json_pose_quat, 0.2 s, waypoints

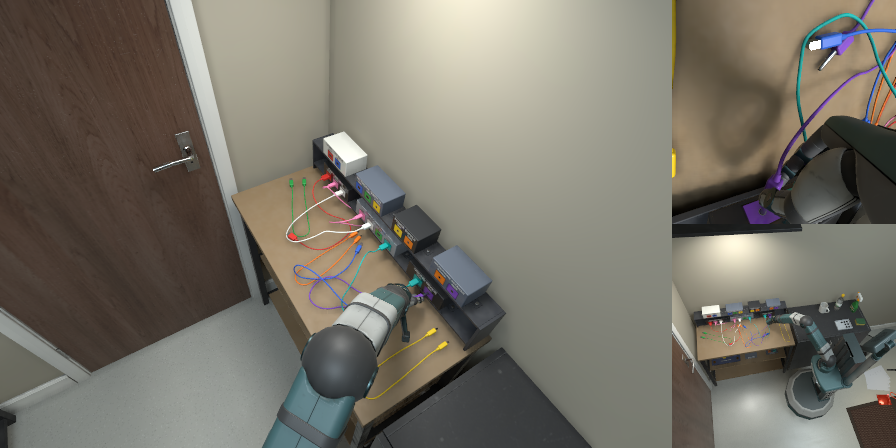R 372 -622 64, -17 -86 -47, 76 19 -62, 1, tips 20 36 124, 16 59 125, 6 45 63. Base. Camera 61 -142 977, 54 -35 -76, -52 -85 3
{"arm": {"position": [0.372, -0.622, 0.064], "rotation": [0.152, 0.404, 0.758, -0.489], "gripper": 0.001, "thumb": [0.020, 0.036, 0.124], "index": [0.016, 0.059, 0.125], "middle": [0.006, 0.045, 0.063]}, "base": [0.000, 0.000, 0.000]}

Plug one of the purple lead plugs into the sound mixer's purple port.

{"arm": {"position": [0.371, -0.629, 0.066], "rotation": [0.151, 0.403, 0.757, -0.491], "gripper": 0.000, "thumb": [0.019, 0.054, 0.117], "index": [0.019, 0.040, 0.118]}}
